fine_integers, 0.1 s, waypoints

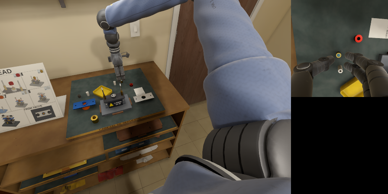R 819 -324 69, -6 0 -100, -96 27 6, 26, tips 0 -25 176, 15 24 178, -15 23 178. Base. Camera 124 -55 588, 58 -41 -70, -57 -82 0
81861,-32366,6915,18665,-24677,-526,2627,0,-2527,17642,1517,2392,17829,-1517,2308,17794,0,0,0

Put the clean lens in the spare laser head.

81826,-32215,6559,18640,-24667,-484,2609,0,-2559,17672,1517,2433,17811,-1517,2236,17727,-43,-56,-4
